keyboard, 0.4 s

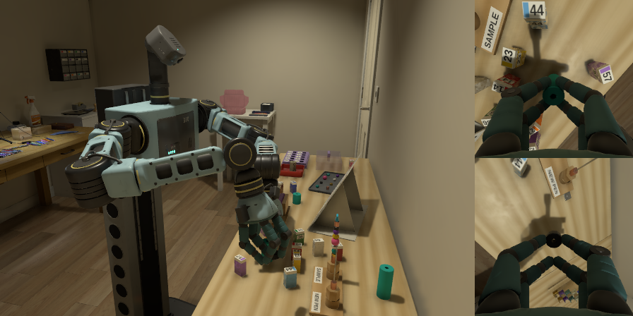R 63 404 648, 27 94 -21, 75 -34 -57, 18, tips 19 -17 130, 19 17 131, -19 6 127, -19 -7 127. L 79 509 879, 2 100 -7, -97 0 -24, 5, tips 19 10 130, 19 -11 130, -19 -11 131, -19 10 130. Base. Camera 575, 0 28 96, 100 1 0

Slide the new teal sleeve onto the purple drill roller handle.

R> x14 L> d2 r69 w19 k1 q2 x5
